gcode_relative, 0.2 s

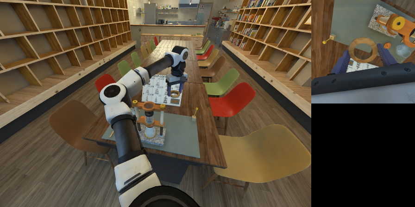R 815 0 1102, 1 0 -100, -55 84 0, 69. Base. Head 10 40. Camera 254 15 1474, 76 14 -64, 18 -98 0

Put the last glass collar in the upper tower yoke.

G91 G1 X-15.5 Y43.7 Z4.7 A0.0 B0.0 C0.0 S59.0
